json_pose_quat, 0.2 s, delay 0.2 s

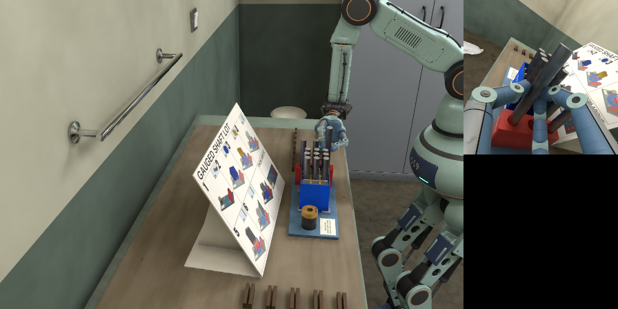R 411 22 150, 49 87 -9, 87 -49 4, 8, tips 0 -23 146, 4 3 145, -7 3 144. Base. Camera 873 1106 750, -15 -87 -47, -98 18 -3
{"arm": {"position": [0.411, 0.022, 0.150], "rotation": [0.327, -0.631, -0.384, -0.589], "gripper": 0.008, "thumb": [0.000, -0.023, 0.146], "index": [0.004, 0.003, 0.145], "middle": [-0.007, 0.003, 0.144]}, "base": [0.000, 0.000, 0.000]}

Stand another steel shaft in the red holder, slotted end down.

{"arm": {"position": [0.413, 0.025, 0.143], "rotation": [0.323, -0.638, -0.388, -0.582], "gripper": 0.011, "thumb": [0.001, 0.006, 0.128], "index": [-0.010, -0.017, 0.129], "middle": [0.003, -0.012, 0.134]}}
